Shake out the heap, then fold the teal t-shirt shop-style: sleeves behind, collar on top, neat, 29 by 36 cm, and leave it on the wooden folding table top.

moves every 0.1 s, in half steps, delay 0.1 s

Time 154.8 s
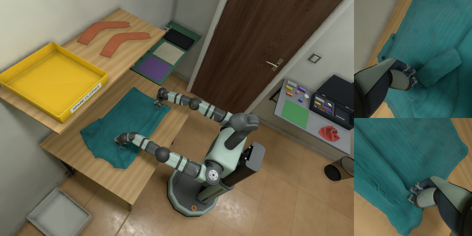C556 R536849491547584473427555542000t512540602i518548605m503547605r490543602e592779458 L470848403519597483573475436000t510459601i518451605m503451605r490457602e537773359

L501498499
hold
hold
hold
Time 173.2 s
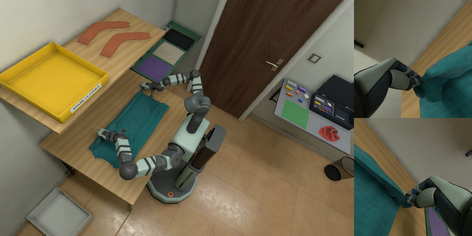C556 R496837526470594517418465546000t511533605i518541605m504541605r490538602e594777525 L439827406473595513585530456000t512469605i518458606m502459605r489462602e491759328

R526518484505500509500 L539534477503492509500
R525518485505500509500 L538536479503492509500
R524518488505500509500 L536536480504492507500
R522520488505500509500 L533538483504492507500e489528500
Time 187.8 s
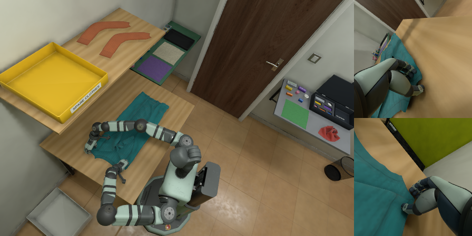C556 R422851391500600501448501415034t513516604i518562605m503563605r489562602e502786410 L479853361501600504454504411032t513483604i518437605m503438605r489438602e472769279

Rt500504500i500496500m500495500r500496500 L503504500t500497500i500504500m500504500r500504500
R506504500t500502501i500497501r500497500 L501504501t500497500i500504500m500504500r500504500
R506504503i500496500m500495500r500496500 L501504501t500497500i500504500r500504500
R506506503t500503501i500495500m500495500r500496500 L503504500t500496500i500504500m500504500r500504500
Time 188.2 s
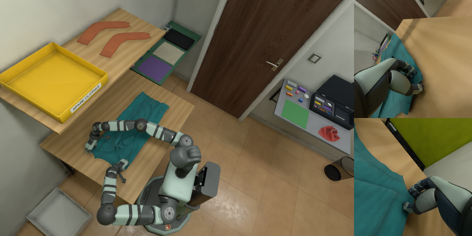C556 R422851391500600501448501415025t512520604i518558606m503558605r489557602e502785411 L479853362501600504454504411025t513479604i518440605m503442605r489443602e472769280

R506506503t500504500i500495500m500495500r500496500 L503504500i500504500r500504500
R506506503t500505500i500495500m500496500r500497500 L501504501t500496500i500504500m500504500r500503500
R506506503t500505500i500495500m500496500r500497500 L501506501i500504500m500504500r500503500
R506504503t500505500i500496500m500496500r500497500 L503504500t500496500i500504500r500503500
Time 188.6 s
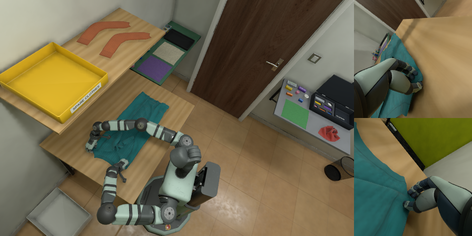C556 R422851392500600501448501415017t512523605i518553606m503553606r489553602e502785412 L480853363501600504454504411018t513476604i518444605m503446605r489447603e472769280

R506506503t500505500i500495500m500495500r500496500 L503504500t500496500i500504500m500504500r500504500
R504506504t501506500m500495500r500496500 L501506501i500504500m500504500r500504500
Rt501506499i500492499m500494499r500494500 L501506501t500496500i500505500r500506500
R506506503t501507499i500492499m500493499r500494500 L503504500t500495500i499505500m500504500r500506500
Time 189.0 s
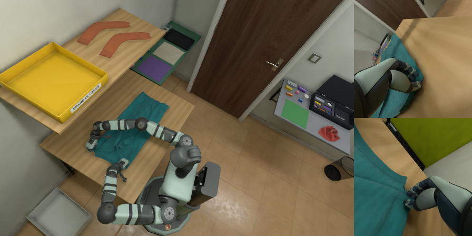C556 R423850393500600501448500415010t512527605i518550606m503549606r489548603e503784412 L480853363501600504454504411012t513473605i518448605m503450605r489452603e472769281

Rt500503499i500492498m500493499r500494500 Li499505500m500504501r500506499
Ri500492498m500493499r500494499 Lt500494500i500506500m500504501r500506499
Rm501493499r500495499 Lt500493500i500507500m500505500r500505500
Rm501493499 Lt501492499i500508499m500507499
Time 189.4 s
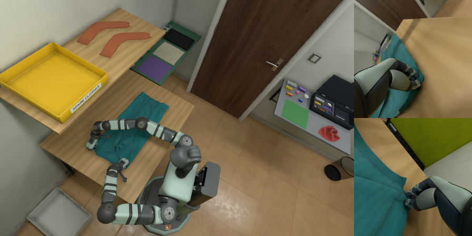C556 R423850393500600501448500415004t512527605i519543606m503544606r489541602e503784413 L480852364501600504454504411006t512470605i518451606m503453606r489459602e472769281

Rt501513497i499494498m501495498 Lt500491499i500509498m500507499
Rt503526490i498488494m501492495 L500506497t500491498i500505498m500507499
Rt505537481i497481490m501488492 Lt501490497i499507498m500502499
Rt505535481i498481490 Lt503477491i498513495m501506497
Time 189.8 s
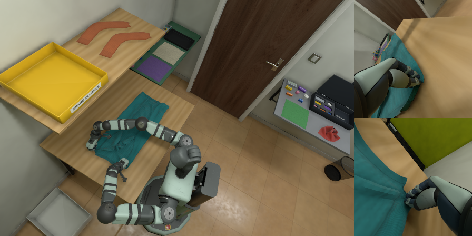C556 R423851393500600501448500415000t512530605i516541605m504541606r489539602e503784413 L480852363501600504454504411000t512467606i518456606m503458606r489461603e472769281

Lt504466482i498519491m501509494
Lt505464479i498520489m501511493
Rt506534481i498481489m501487493 Li499520489m502512493
Lt507469481
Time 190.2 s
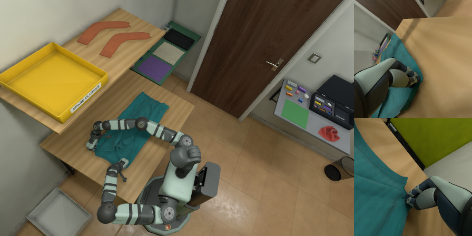C556 R423851393500600501448500415000t512531604i517540605m504541606r489539602e503784413 L480852363501600504454504411000t511459603i518461605m503457606r489461603e472769281

Rt506534481
R503504500
hold
Li498516491
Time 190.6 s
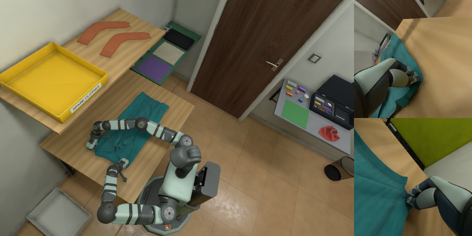C556 R423851393500600500448500415000t511532604i518540605m503541606r489539602e503784413 L480853363501600504454504411000t510458603i517462604m502457606r489461603e472769281

L501504499
Lt507474483
Lt506477485m502510495
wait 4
L500492497
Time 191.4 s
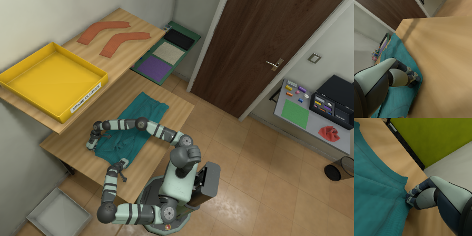C556 R423851393500600500448500415000t511532604i518540605m502541606r489539602e503784413 L480853363501600504454504411000t510451600i517463603m502459605r489461603e472769281

L499482499t506480487
L496474498501498499500t505489493i499508496m502505496r500496500
R504504502 L494474497504496496500t503501500i500502499m501502498r500497500
L489474494507496496500t502515504i500491502m501495500r500494499
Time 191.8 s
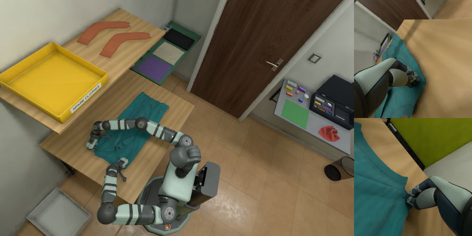C556 R423851393500600500448500415000t511532604i518540605m502541606r489539602e503784413 L480849363502600504455505411000t511452600i517462604m503459605r489460602e473767280

L486478494509496495500t502519504i500491501m501492500r501494499
L492486497t502521504i500485502m500489501r500491500
L499496499501498499500t501524505i500486502m500491500r500490500
Lt501528505i502482504m500489501r500487501
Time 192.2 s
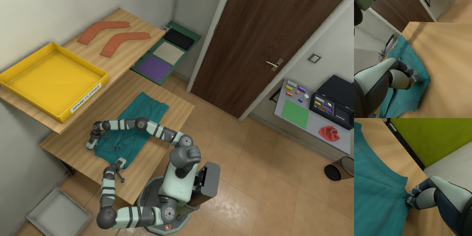C556 R423851393500600500448500415000t511532604i518540605m502541606r489539602e503784413 L477845362505600509457510410000t511455599i517461602m503454604r490452602e473767276

Lt500531505i502477505m500485502r500485500
Lt501523502i501479503m501483501r500489500
Lt500515500i500484500m500485500r500489500
L501500501m500489500r500491500
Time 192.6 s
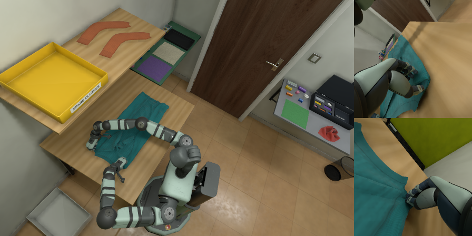C556 R423851393500600500448500415000t511532604i518540605m502541607r489539602e503784413 L477845362505600509458510410036t511485604i519437607m503437605r489437602e473767276

Lt501505500i499495499m500495500
L501500501
Lt501501501
hold
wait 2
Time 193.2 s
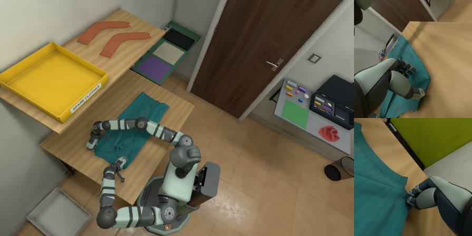C556 R423851393500600500448500415000t511532604i518540605m502541607r489539602e503784413 L477846363505600509458510410050t512492605i518429606m503430605r489429602e473767276

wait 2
L497512500503496500500t500501500i500499500m500499500r500499500
L493524498504494499500
L493530498504496499500
L496530498
